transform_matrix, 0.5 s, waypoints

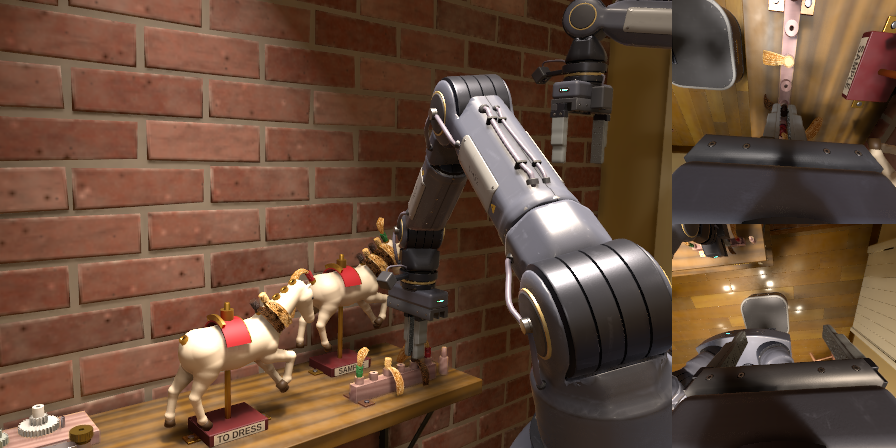R 331 -219 424, 0 0 -100, 0 -100 0, 110. L 525 -36 64, 2 0 -100, 100 0 2, 10. Base. Camera -218 725 423, 79 -61 -12, -61 -79 2
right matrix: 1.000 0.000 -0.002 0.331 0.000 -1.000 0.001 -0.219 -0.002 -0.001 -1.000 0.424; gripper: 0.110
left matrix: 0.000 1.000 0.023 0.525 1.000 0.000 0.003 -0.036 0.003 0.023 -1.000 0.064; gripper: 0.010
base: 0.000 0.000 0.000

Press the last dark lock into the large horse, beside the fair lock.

right matrix: 1.000 0.000 -0.002 0.331 0.000 -1.000 0.000 -0.219 -0.002 0.000 -1.000 0.424
left matrix: 0.000 1.000 0.023 0.525 1.000 0.000 0.003 -0.036 0.003 0.023 -1.000 0.081; gripper: 0.000
